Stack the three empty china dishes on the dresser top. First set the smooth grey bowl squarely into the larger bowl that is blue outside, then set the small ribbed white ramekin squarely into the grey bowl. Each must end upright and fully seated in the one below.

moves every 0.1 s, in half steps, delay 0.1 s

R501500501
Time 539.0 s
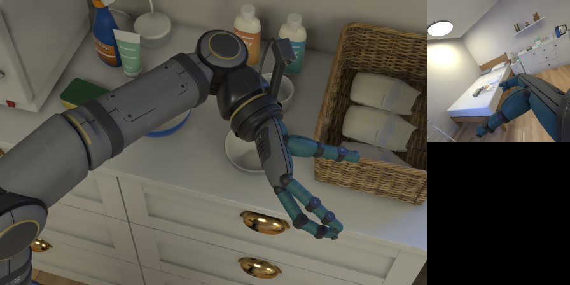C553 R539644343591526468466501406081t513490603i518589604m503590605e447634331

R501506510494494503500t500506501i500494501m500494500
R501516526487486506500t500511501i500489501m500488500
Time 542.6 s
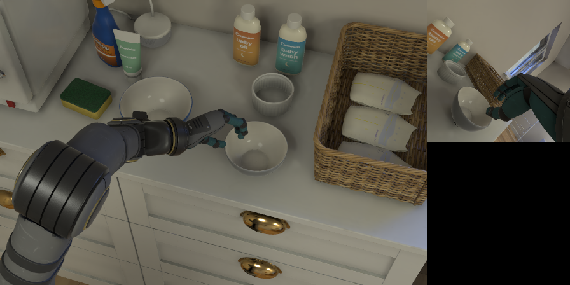C553 R509721419549585520579447532025t513520605i518558606m503558605e462641342

hold
hold
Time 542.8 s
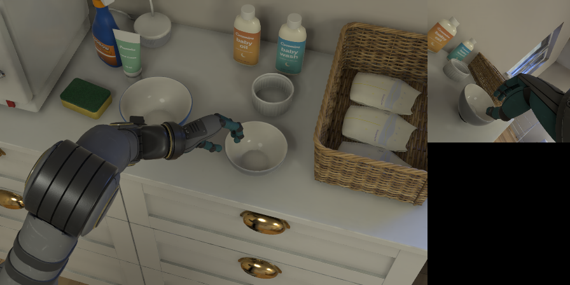C553 R508723419549585520579448532025t513520605i518558606m503558605e464642343

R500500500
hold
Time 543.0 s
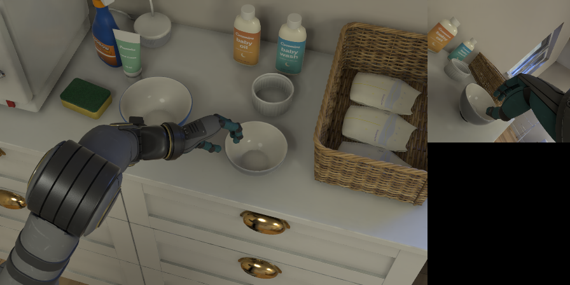C553 R507723419548585520579448532025t513520605i518558606m503558605e465642343

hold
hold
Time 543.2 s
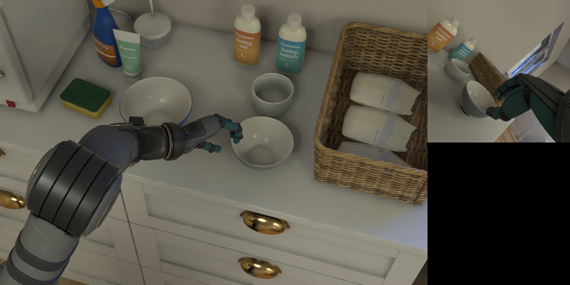C553 R507723419548585520579448532025t513520605i518558606m503558605e465642343

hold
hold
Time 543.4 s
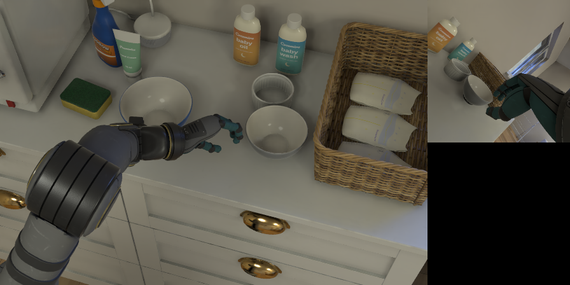C553 R507723419548585520579448532025t513520605i518558606m503558605e465642343

R515498508500496500500
R532498517500490500500
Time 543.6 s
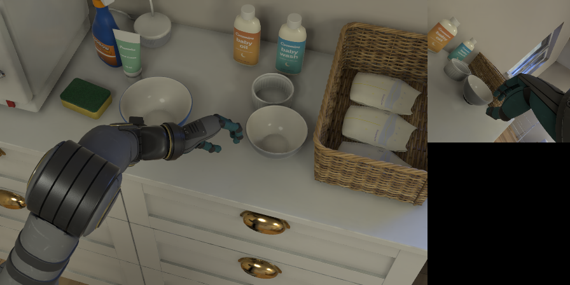C553 R507723419548585520579448532025t513520605i518558606m503558605e465642343

R551498527500480500500
R562504533501472499500
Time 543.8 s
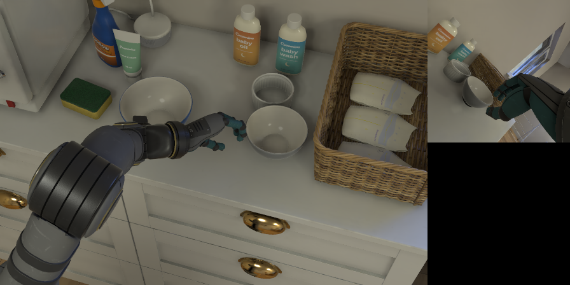C553 R510723421548585521578448535025t513520605i518558606m503558605e465643343

R565522533501470499500
R559544530501474499500
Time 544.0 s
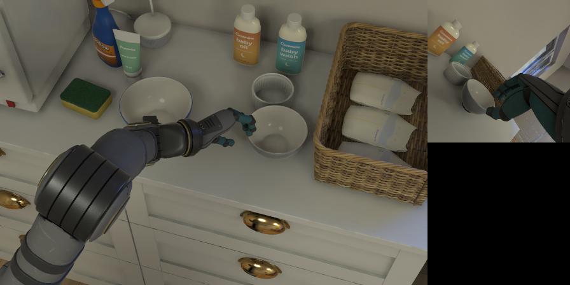C553 R515723424546585525575447540025t513520605i518558606m503558605e467644342

R544560522
R530564516501490499500
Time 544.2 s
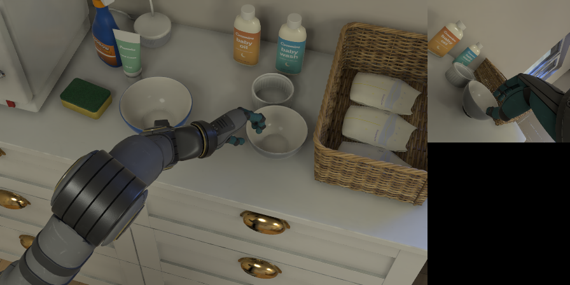C553 R519727426545585528572447545025t513520605i518558606m503558605e471646342

R517558509e545546514
R511546506e533538510
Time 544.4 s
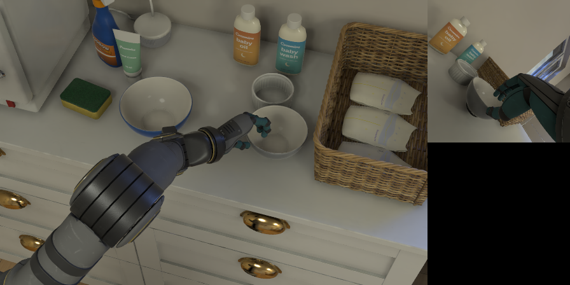C553 R522732428544585529571447547025t513520605i518558606m503558605e475650344

R506530503e521524505
R503514503500500500500e511512503
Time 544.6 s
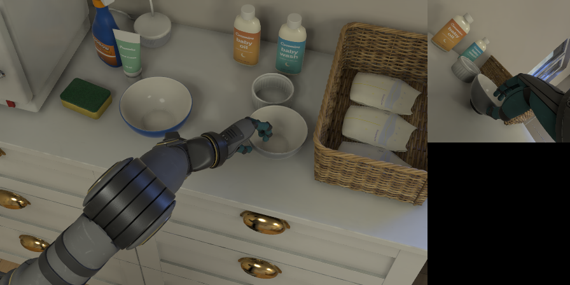C553 R522736428544585530570447547025t513520605i518558606m503558605e478654345

hold
hold
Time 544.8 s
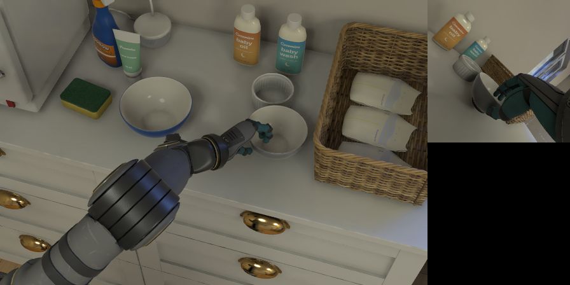C553 R522737428544585530570447547025t513520605i518558606m503558605e479655345

R500502500
hold
Rt500504500i500496500m500498500
R500500500t500506500i500494500m500495500
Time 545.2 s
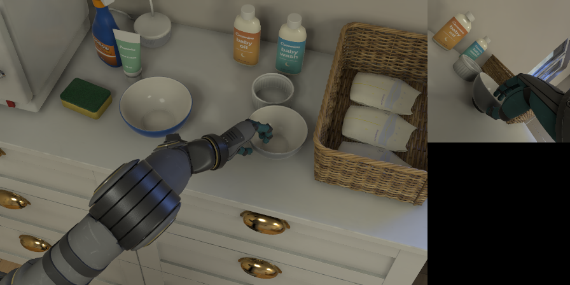C553 R522737428544585530570447547025t513520605i518558606m503558605e480655345

Rt500501500i500494500
Ri500494499m500495500
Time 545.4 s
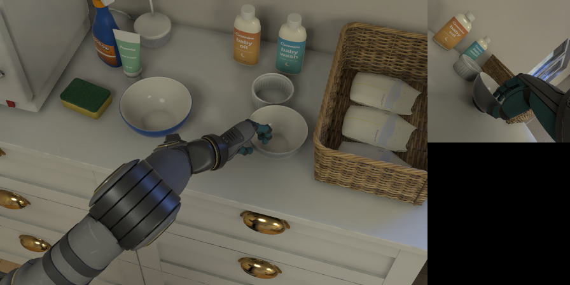C553 R522737428544585530570447547021t513522605i518555606m503557605e480655345

Ri500494499m500495500
Ri500494500m500495500
